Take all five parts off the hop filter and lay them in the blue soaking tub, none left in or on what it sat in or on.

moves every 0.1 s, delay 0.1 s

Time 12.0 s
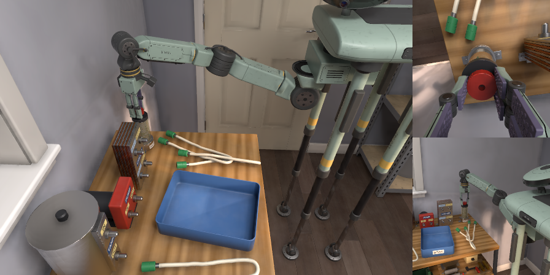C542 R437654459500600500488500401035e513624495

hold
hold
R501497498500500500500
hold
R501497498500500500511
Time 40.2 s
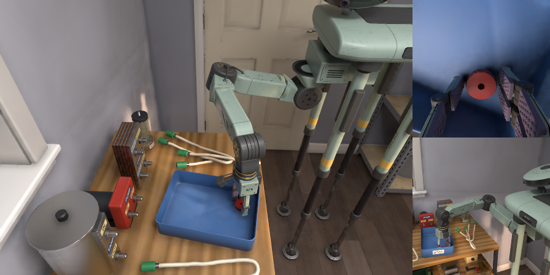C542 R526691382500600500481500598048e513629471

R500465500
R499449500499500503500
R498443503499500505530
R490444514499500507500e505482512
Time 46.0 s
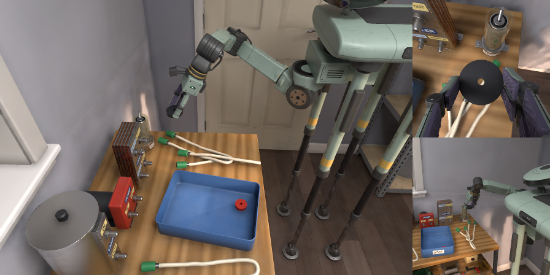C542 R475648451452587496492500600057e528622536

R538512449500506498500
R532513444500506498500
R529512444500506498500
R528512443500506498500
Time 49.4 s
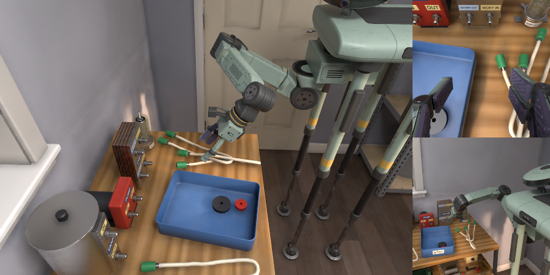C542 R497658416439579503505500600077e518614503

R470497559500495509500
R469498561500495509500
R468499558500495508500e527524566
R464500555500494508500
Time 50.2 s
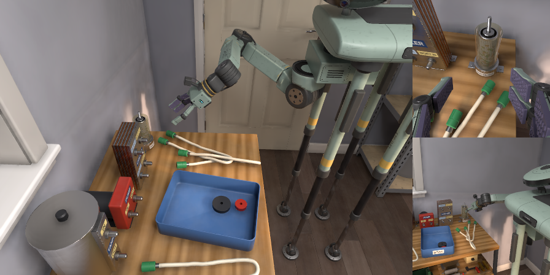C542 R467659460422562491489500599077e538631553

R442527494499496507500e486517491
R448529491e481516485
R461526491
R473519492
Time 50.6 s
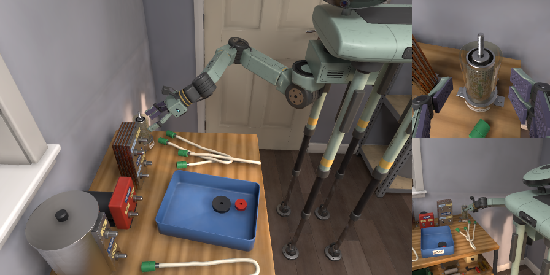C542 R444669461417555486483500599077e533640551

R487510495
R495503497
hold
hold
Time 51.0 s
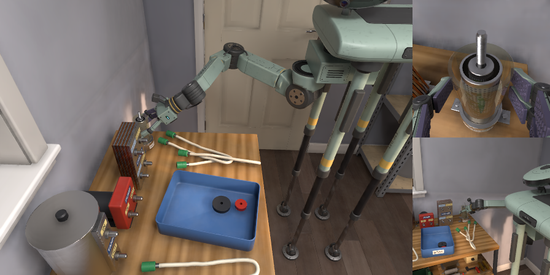C542 R437674459417554486483500599077e530643548

hold
hold
R500500500500500500472
hold
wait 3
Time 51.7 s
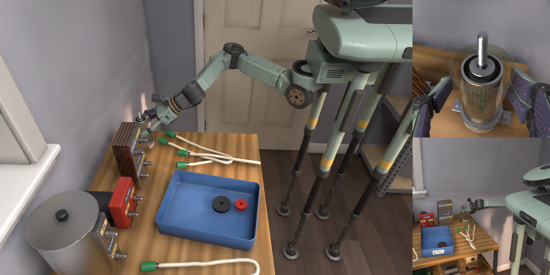C542 R437674459417554486483500599077e530643548

hold
hold
hold
hold
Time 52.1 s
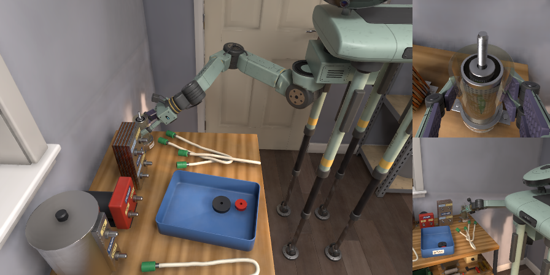C542 R437674459417554486483500599058e530643548

hold
R500497500
R500490500
R500479500
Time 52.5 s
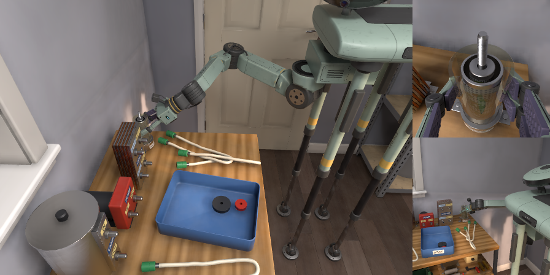C542 R437674459417554486483500599057e530643548

R501469500
R501460500
R500453500
R499449499e504472494
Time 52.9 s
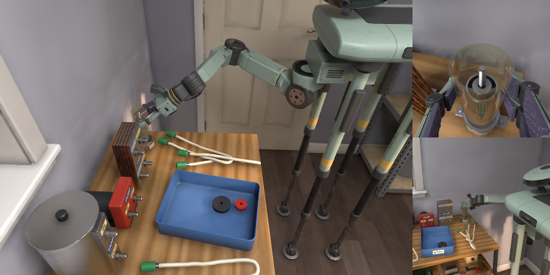C542 R437663459417554486483500599057e530637547

R500447499e505471493
R500455500
R500466500
R499479500
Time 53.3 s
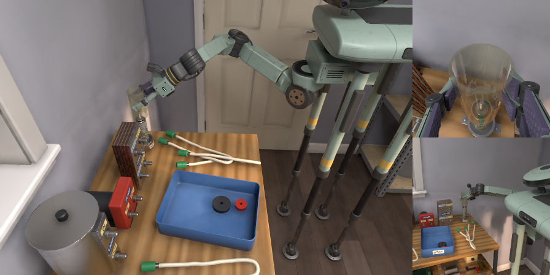C542 R437642459417555486483500599057e532626544

R500490500
hold
hold
hold
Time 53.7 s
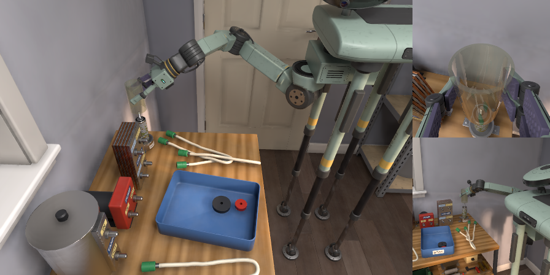C542 R437637459417554486483500599057e532624543

hold
R516499500
R534498498502499500500
R551498497513493500500e510497511
R559500495525487500500e505499506
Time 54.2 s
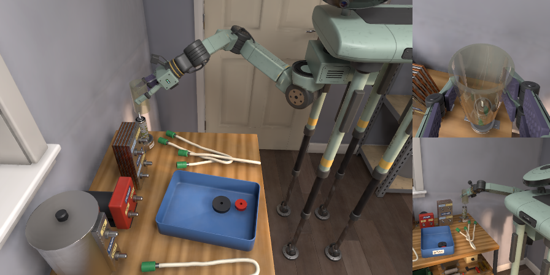C542 R443637458417554486483499598057e535623545

R559504489533482499500e501494497
R553506483536480498500e493492486
R546507474537478497500e481496474
R539509467536477497500e478491465
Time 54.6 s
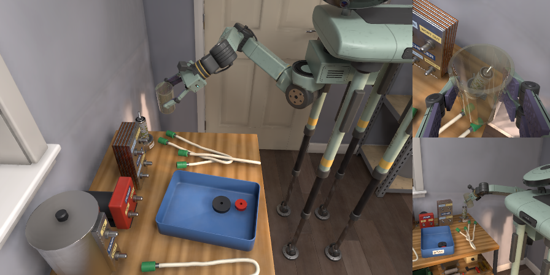C542 R466638454420560491461461584057e535621545

R530512457536477496500e479480454
R523513449535476495500e474485443
R515514442533475494500e474490435
R509517439532474494500e480490433
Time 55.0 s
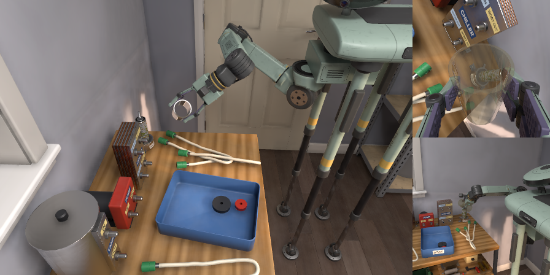C542 R479642438426567498437432539057e526616528

R507516437531474494500e487489431
R508515437529473494500e485504430
R508515436528472493500e488511430
R507518437527472493500e495509432
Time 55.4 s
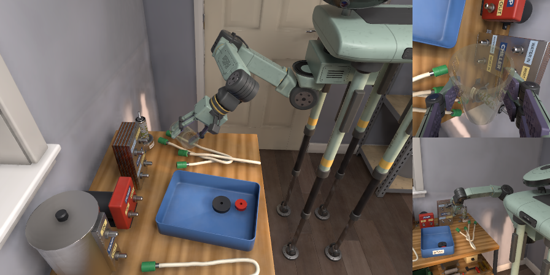C542 R482648412433574504426435483057e518614499

R506518437526471492500
R507519439526470492500
R506526446525469491500
R505535455525467490500
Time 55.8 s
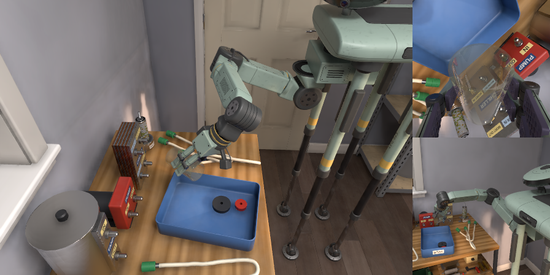C542 R484656387441580508437460434057e518617472

R502546469523467490500
R501553481521468490500
R500553491513479494500
R500547497505491497500
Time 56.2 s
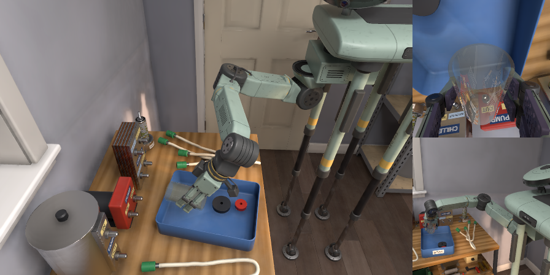C542 R486673373449585511471495404057e519625456

R501534500
R500522501500500500513
R500511500
hold
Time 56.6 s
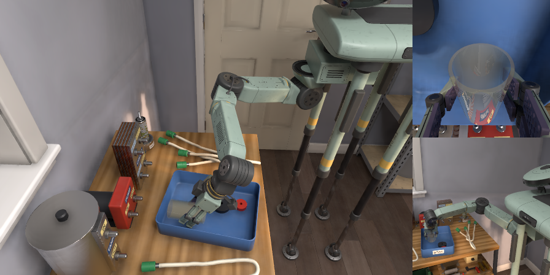C542 R486688372450586511479500402058e517632456

hold
hold
hold
hold
hold
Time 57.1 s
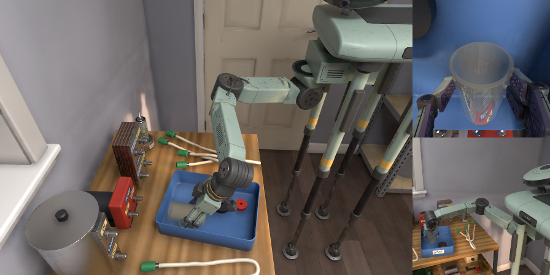C542 R486689372450586511479500402070e517632456

R500483500
R500465500499502500500
R500449501492511504500
R499445504484522507488
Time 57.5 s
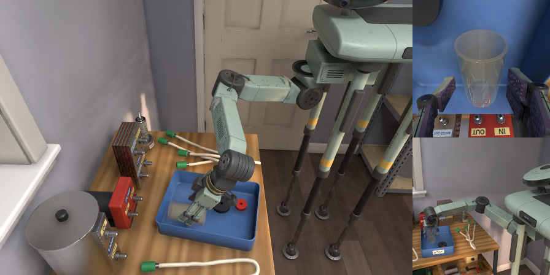C542 R486680372450586511477498403070e518629456

R497451516479530509500
R495462530476532510500
R493476547475531510500
R491486558475529509500
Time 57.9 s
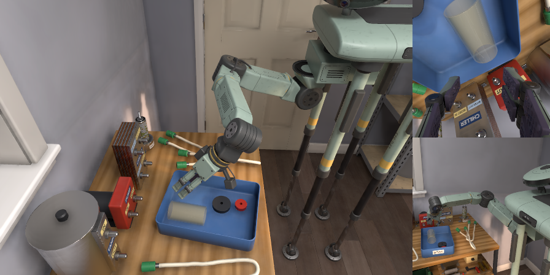C542 R485661381442581507443466426058e519619463

R490493565475529508500
R490497567473529508500
R490498566472528507500
R490498566471528506500
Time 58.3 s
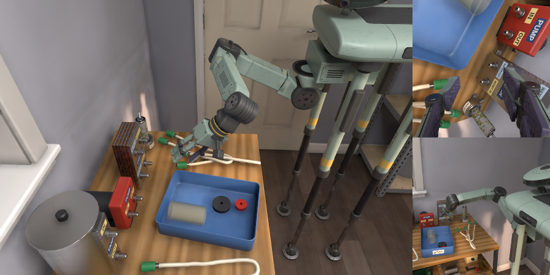C542 R481658407434575503428437471058e516616491

R490498566471527505500e507517572
R490498566470526505500e512523572
R489498567468526505500e517530573
R489498565468525505500e522534569
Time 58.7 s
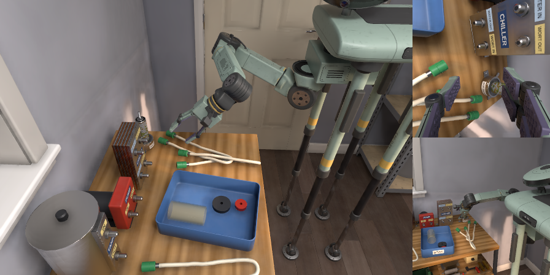C542 R478657433428569498433431527058e520622521

R484501561467525504500
R478504552466524503500
R470508539464523502500
R463512528463522502500
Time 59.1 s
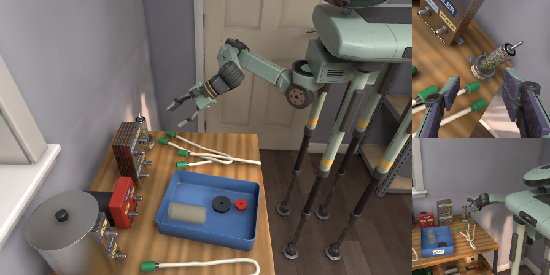C542 R471657457422562492455453576058e530637546

R455517512463521502500
R449522501465520501500
R447527493477512500500
R450529491491505501500
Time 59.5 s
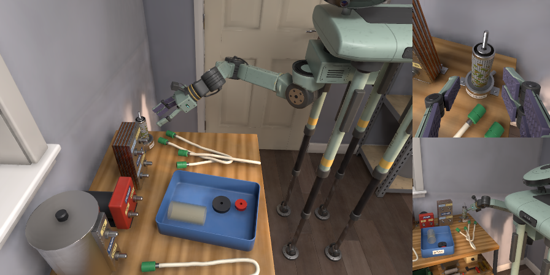C542 R452665462418555486481497598058e532660551

R462524492
R474518493
R487509496
hold
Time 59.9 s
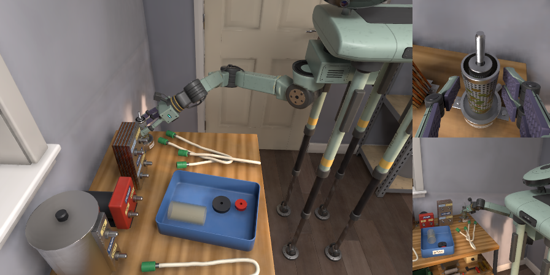C542 R438674459417554486483500599058e528668545

hold
hold
R499500500
R499500500500500500472
R500500500
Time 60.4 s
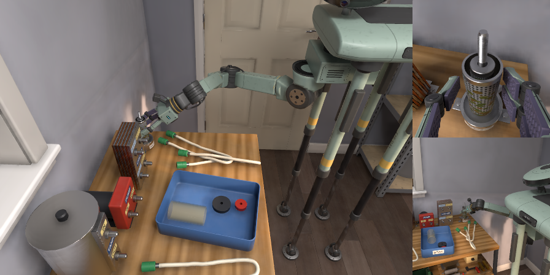C542 R438674459417554486483500599058e527668545

hold
hold
hold
hold
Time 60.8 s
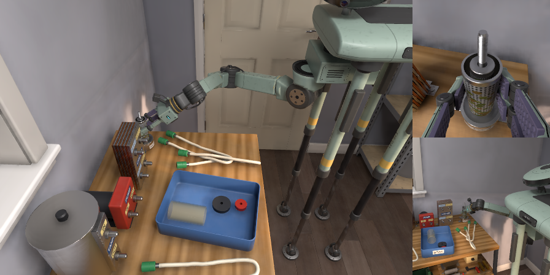C542 R438674459417554486483500599039e527668545

hold
hold
R500499500
R500493500
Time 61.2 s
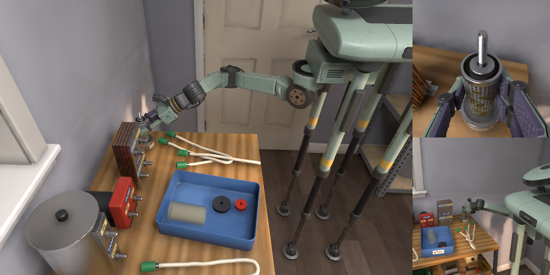C542 R438674459417554486483500599039e527668545

R500485500
R500474500
R500466500
R500455500
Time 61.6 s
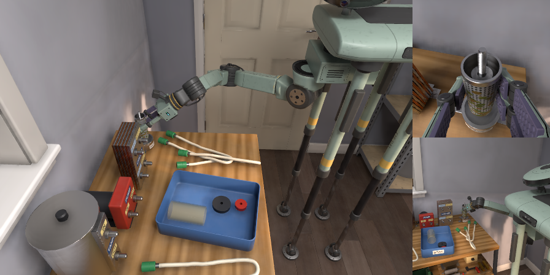C542 R438669459417554486483500599039e527665544

R500449499
R500448500
R500451500
R500459500
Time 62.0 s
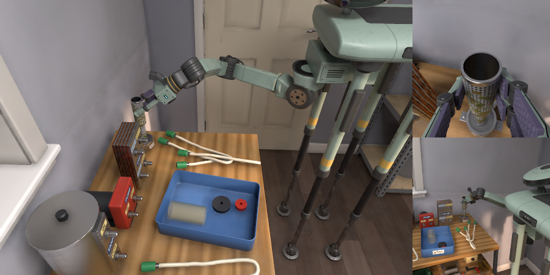C542 R437649459417554486483500599039e524654542

R500470499
R500485500
hold
hold
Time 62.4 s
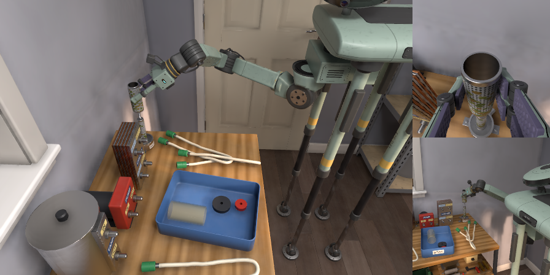C542 R438637459417554486483500599039e523646539

hold
R516499499
R534498498502499500500
R551498497512494499500
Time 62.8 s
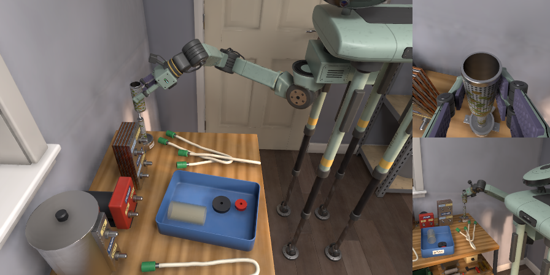C542 R441636459417554485483500599039e523646540

R560500495523489499500
R564503489531484498500
R563506483535481497500
R557508473536479496500
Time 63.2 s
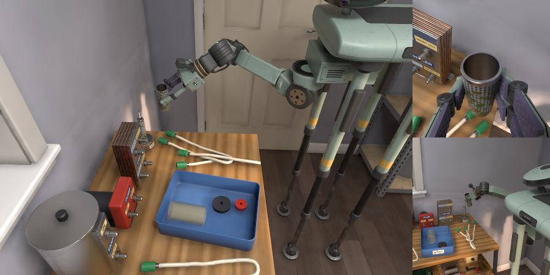C542 R465637455420559490467469589039e528637544

R552510464535478496500
R545512455534477495500
R538513449532477495500e486468445
R531513444530477494500
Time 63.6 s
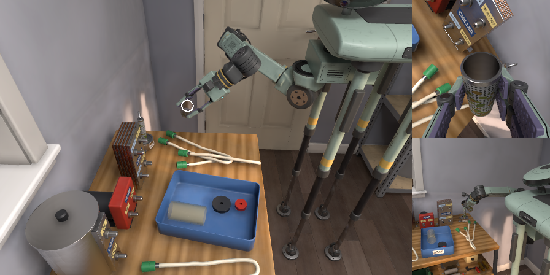C542 R485641439426567497441437551039e526620533

R528513443528477494500
R527513441527476494500
R527513442526476494500
R527514442525476494500e497494433
